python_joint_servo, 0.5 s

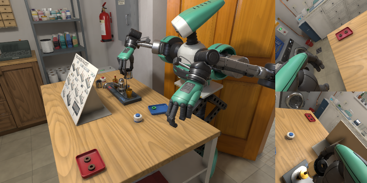R joints 112 50 -77 119 80 -79 47, 484 -75 187, 0 1 -100, 91 41 0, 42, tips 15 18 124, 24 76 125, 7 75 125, -10 42 56, -22 42 51. L joints 120 81 -90 101 -103 76 -148, 545 429 171, 0 0 -100, -98 -21 0, 40, tips 14 -19 124, 24 -74 125, 7 -74 125, -10 -40 66, -21 -39 59. Torso joints 187. Base. Camera 904 801 519, -43 -79 -43, -87 49 -3
right.servo_j([1.963, 0.866, -1.338, 2.071, 1.402, -1.383, 0.823])
right.gripper.move(0.042)
right.move_thumb(0.015, 0.018, 0.124)
right.move_index(0.024, 0.076, 0.125)
right.move_middle(0.007, 0.075, 0.125)
right.move_ring(-0.010, 0.042, 0.056)
right.move_little(-0.022, 0.042, 0.051)
left.servo_j([2.098, 1.414, -1.571, 1.759, -1.797, 1.326, -2.578])
left.gripper.move(0.040)
left.move_thumb(0.014, -0.019, 0.124)
left.move_index(0.024, -0.074, 0.125)
left.move_middle(0.007, -0.074, 0.125)
left.move_ring(-0.010, -0.040, 0.066)
left.move_little(-0.021, -0.039, 0.059)
torso.move(0.187)
base.move(0.000, 0.000, 0.000)

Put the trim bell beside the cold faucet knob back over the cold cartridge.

right.servo_j([1.848, 0.912, -1.441, 2.149, 1.241, -1.263, 0.885])
right.gripper.move(0.027)
right.move_thumb(0.016, 0.031, 0.122)
right.move_index(0.023, 0.068, 0.124)
right.move_middle(0.006, 0.069, 0.124)
right.move_ring(-0.011, 0.043, 0.056)
right.move_little(-0.021, 0.042, 0.051)
left.servo_j([2.094, 1.414, -1.574, 1.758, -1.798, 1.321, -2.577])
left.move_thumb(0.015, -0.019, 0.124)
left.move_index(0.024, -0.075, 0.125)
left.move_ring(-0.010, -0.041, 0.065)
left.move_little(-0.022, -0.040, 0.059)
torso.move(0.188)
